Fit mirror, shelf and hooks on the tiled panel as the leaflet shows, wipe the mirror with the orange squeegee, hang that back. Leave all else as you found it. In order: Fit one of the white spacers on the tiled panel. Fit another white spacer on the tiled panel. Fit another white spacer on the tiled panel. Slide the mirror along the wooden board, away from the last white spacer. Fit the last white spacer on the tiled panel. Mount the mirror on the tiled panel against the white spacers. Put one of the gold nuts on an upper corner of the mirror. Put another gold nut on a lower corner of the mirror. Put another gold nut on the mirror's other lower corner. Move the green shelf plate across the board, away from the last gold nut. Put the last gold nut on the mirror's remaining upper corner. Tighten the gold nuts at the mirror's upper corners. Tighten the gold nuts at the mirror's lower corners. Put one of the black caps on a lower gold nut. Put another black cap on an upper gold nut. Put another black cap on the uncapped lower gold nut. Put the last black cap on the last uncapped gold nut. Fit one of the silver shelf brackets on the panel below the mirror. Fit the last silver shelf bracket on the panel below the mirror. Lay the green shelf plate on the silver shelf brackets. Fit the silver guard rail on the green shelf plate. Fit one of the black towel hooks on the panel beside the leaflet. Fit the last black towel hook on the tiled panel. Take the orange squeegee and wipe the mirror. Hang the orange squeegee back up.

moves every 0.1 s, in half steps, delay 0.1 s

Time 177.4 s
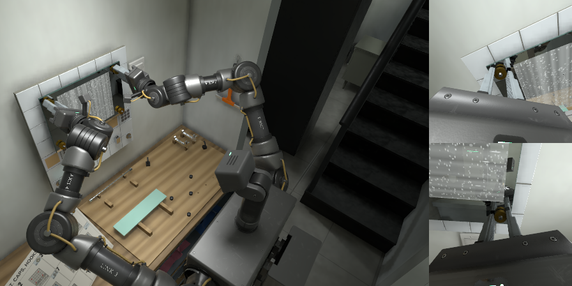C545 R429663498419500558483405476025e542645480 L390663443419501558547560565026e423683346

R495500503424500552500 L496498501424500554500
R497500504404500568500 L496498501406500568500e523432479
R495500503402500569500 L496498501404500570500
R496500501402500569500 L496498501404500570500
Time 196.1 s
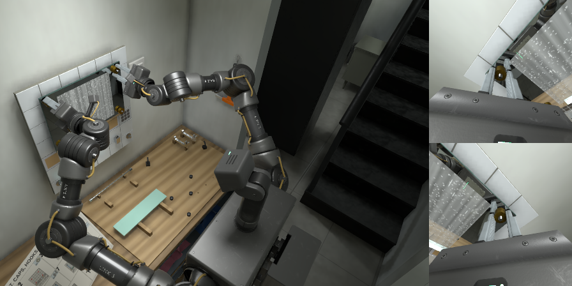C545 R428663499419500558536422551025e539657491 L389663444418500558521593529025e421700353

R498500500404500570500 L500496498406500568500
R498500500404500568500 L500496498406500568500
R500500500404500568500e485540520 L500496498406500566500
R500500500404500570500 L500494498406500568500
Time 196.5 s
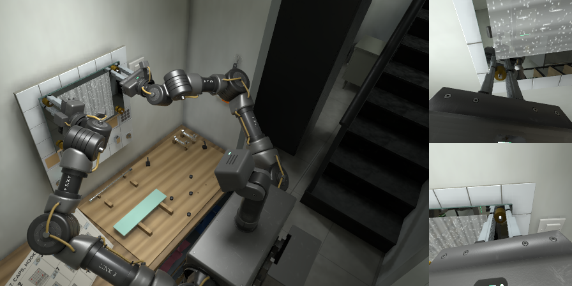C545 R428663499418500558558493581025e536665496 L389663444418500558474589463025e422685347

R500500500404500568500 L500494498406500568500
R500500500406500568500 L500494498406500568500
R500500500406500568500e480544511 L500494498408500568500e531434482
R500500500404500568500 L500494498406500568500
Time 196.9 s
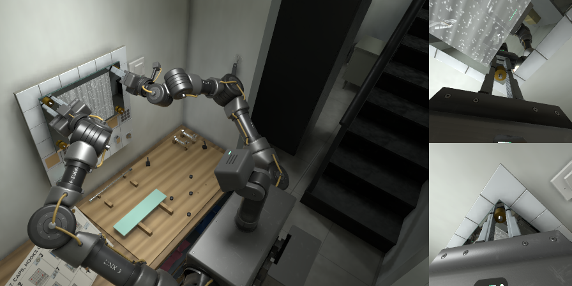C545 R428663499418500558542569559025e532674499 L389663444418501558445527421025e427672343

R500500500404500568500 L502494498406500568500
R500500500404500568500 L502494500406502568500
R500500500406500568500e475550503 L502494500406502568500
R500500500404500568500 L502494500406502568500
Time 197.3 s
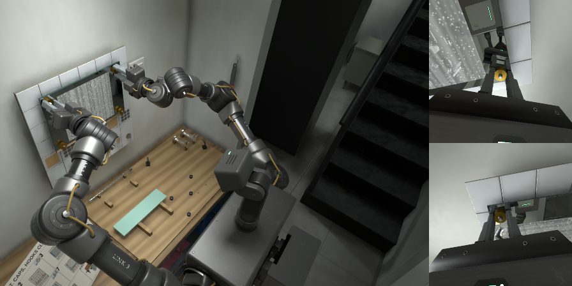C545 R428663499419500558498600497025e527684501 L389663444418501558451447431025e434660341

R500500500404500568500 L502494500406500568500
R500500500404500568500 L502494500406500570500
R500500500406500568500 L502496500406502568500e549452509
R500500500406500568500 L502496500406502568500
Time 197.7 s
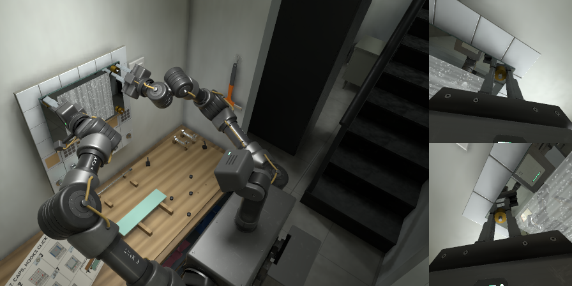C545 R428663499419500558456564438025e521695500 L388663444418501558490401486025e442650341

R500502500415500559500e470554484 L502496500406500568500
R500502500448500537500 L502496500406500570500
L502498500417500561500
L502498500451500536500
